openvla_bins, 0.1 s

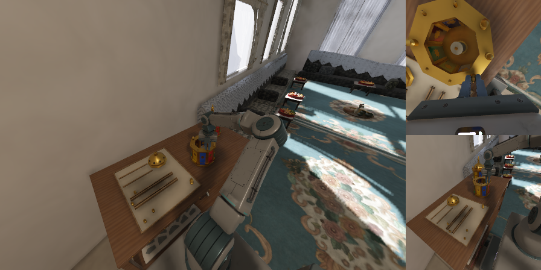R 31 83 887, -1 79 62, 99 11 -13, 11. Base. Camera 795, 1 -79 -61

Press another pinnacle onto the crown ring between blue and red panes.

128 128 128 128 128 128 70 128 128 128
